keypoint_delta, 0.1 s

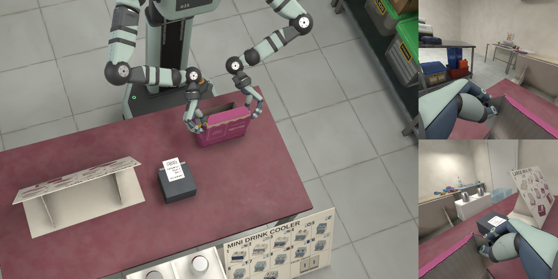R 161 1726 879, 63 55 -55, -69 8 -72, 0, tips 13 31 105, 18 42 105, 4 44 105, -11 46 102. L 348 1725 947, -12 55 -83, -99 -6 10, 1, tips 12 -31 105, 17 -42 105, 4 -46 106, -10 -46 102. Base. Camera 1876, 10 90 44, 99 -11 0

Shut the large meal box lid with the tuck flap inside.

R499501504488503488493501495t500501499i500501500m500502500r500501500 L499501504515502499507501501t500499499i500498500m500499499r500499500 B500500500
